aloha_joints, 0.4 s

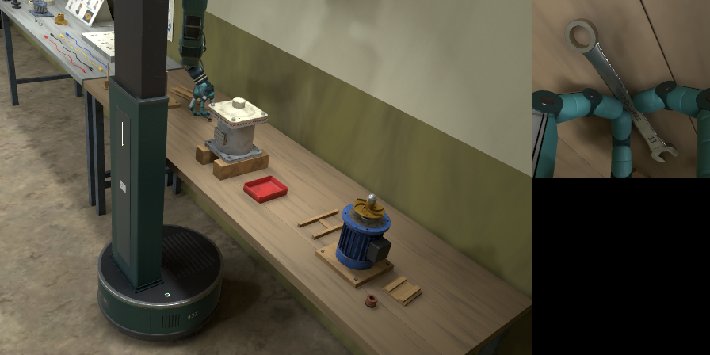R joints -59 22 44 -37 -87 -51, 327 266 -1, 6 0 -100, -51 86 -3, 8, tips 0 -8 136, 18 11 136, -7 4 137. Torso joints 798. Base. Camera -877 -1529 986, 58 64 -51, 78 -61 13
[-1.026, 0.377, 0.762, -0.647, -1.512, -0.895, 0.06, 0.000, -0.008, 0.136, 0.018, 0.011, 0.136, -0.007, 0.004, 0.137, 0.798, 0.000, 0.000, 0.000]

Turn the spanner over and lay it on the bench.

[-1.027, 0.350, 0.847, -0.646, -1.561, -0.930, 0.00, 0.000, -0.006, 0.134, 0.013, 0.008, 0.134, -0.002, 0.002, 0.134, 0.798, 0.000, 0.000, 0.000]
